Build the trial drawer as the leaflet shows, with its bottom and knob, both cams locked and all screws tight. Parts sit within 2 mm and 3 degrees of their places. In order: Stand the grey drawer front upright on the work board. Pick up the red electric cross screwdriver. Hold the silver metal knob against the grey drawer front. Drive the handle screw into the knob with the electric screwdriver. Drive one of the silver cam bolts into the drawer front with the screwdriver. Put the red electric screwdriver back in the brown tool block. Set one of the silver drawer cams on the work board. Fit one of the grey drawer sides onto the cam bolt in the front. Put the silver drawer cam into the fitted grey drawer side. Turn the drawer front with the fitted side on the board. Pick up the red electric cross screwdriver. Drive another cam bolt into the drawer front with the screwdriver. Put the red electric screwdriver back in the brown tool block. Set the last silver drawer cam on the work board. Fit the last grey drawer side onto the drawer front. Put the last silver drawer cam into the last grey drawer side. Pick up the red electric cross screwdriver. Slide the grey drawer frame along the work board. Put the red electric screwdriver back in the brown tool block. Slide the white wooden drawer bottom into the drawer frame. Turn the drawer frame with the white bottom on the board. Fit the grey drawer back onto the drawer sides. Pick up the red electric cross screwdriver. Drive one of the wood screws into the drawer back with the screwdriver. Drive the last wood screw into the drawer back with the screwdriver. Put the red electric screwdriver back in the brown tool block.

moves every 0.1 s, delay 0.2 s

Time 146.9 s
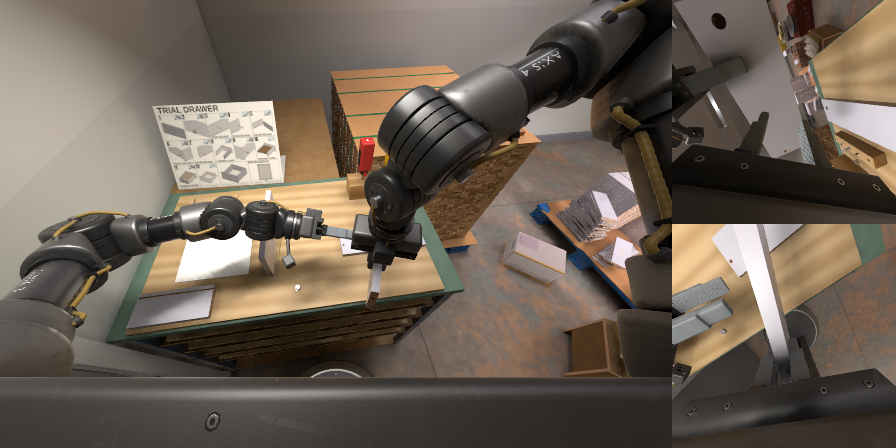C552 R524607304500600500598500480015e578514322 L515612328596526492486575565042e390584310 E500552

L486507509533522513500
L484506509532523513500
L481506509531524513500
L479506509530525513500
L476507509529526513500
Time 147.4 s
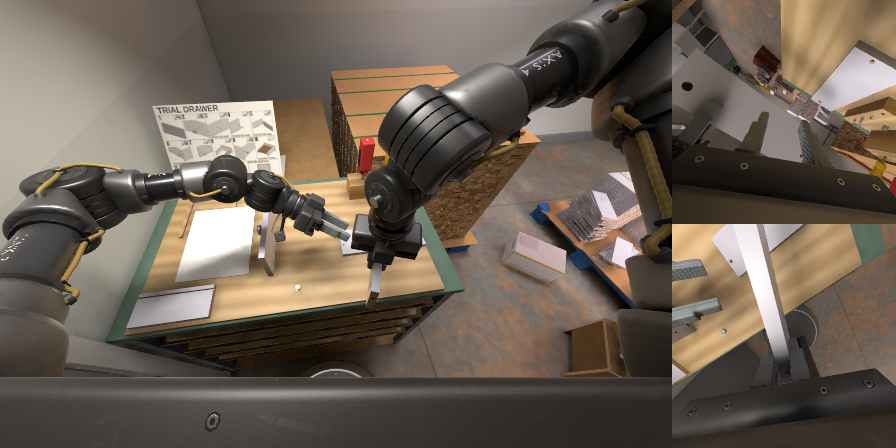C552 R524607304499600500598500480015e578514322 L509615332583552481505529596042e395564319 E500552

L473506509528527513500
L470506510527528514500e514454507
L467506510526529515500
L464506509524530516500
L460506509522530516500
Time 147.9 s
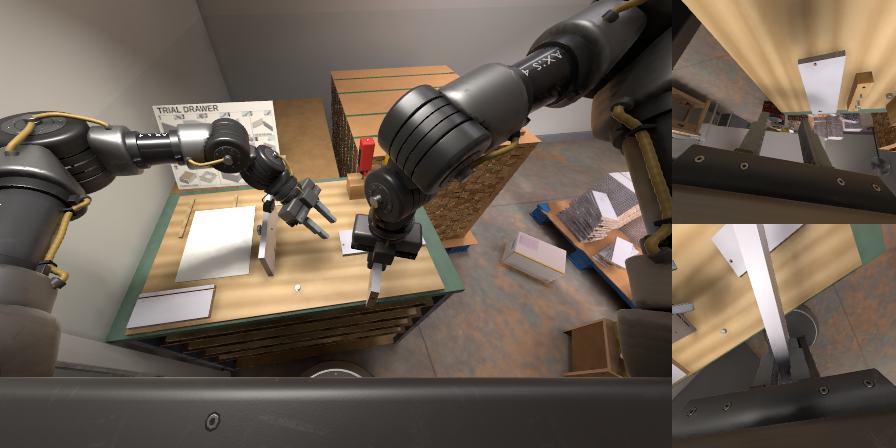C552 R524607304499600500598500480015e578514322 L496618337560577479545489589042e401545323 E500552

L454505510521532517500
L449505509519532518500
L442504508518533520500e508465494
L437504508516532520500e505467492
L441503507513528519500
